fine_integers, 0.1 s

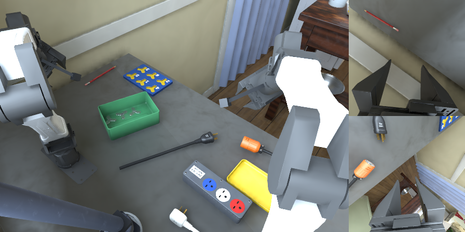R 466 -49 161, 45 40 -80, 19 83 53, 40. L 215 520 122, 34 51 -79, -90 -5 -43, 75. Camera -92 -211 650, 56 41 -72, 61 -79 2
46624,-4892,16107,4401,26103,6924,4001,21522,52024,12160,-19032,15943,899,7500

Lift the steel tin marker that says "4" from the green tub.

46192,220,15599,1628,26096,6533,3701,21523,52021,12157,-19033,15943,898,7500
